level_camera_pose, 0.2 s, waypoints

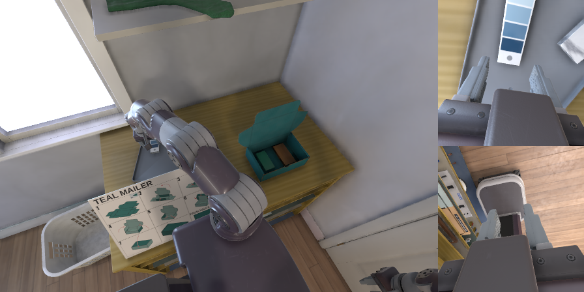R 469 762 -20, -6 100 -3, 36 0 -93, 38. L -327 808 559, -3 99 14, 98 0 20, 63. Base. Head 68 56. Camera 886, 0 83 56, 100 0 0
R617690245494600497536500407038 L418702390497599514598500520063 B500500500 E500500

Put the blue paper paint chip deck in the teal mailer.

L417708393
